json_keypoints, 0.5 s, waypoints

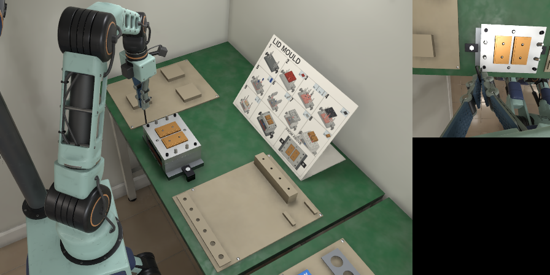R 259 414 179, 0 -1 -100, 46 -89 1, 4. Base. Camera 115 -566 1059, 23 64 -73, 94 -33 1
{"arm": {"points": [258.6, 414.9, 298.8, 253.3, 424.4, 178.7, 264.2, 403.2, 178.9]}, "base": [0.0, 0.0, 0.000]}

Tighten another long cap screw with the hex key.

{"arm": {"points": [260.5, 403.7, 295.8, 256.5, 412.9, 175.8, 266.1, 395.4, 175.8]}, "base": [0.0, -0.1, 0.000]}
